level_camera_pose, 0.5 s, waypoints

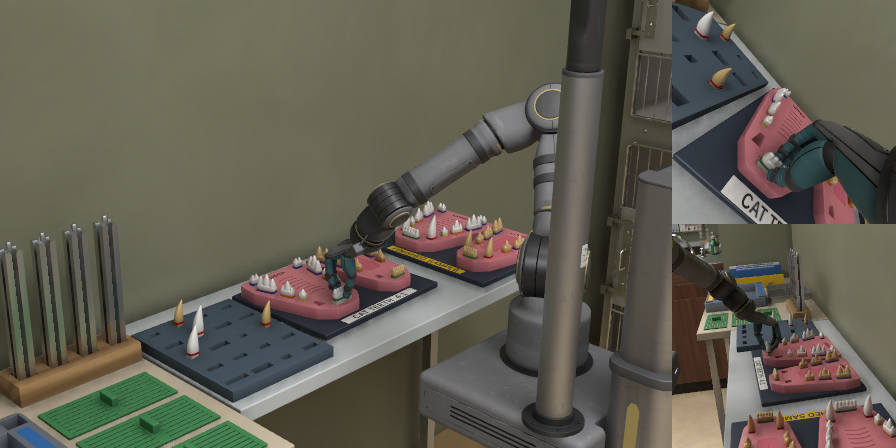R 11 748 1687, 1 100 0, -72 1 70, 8, tips 13 28 105, 18 48 106, 4 49 105. Base. Camera 1605, 0 34 94, 100 0 0
R503687672501600500428501570008t500500500i500500500m500500500 B500500500

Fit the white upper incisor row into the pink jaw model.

R503689672501600500428501570000t501508498i500494498m500498499
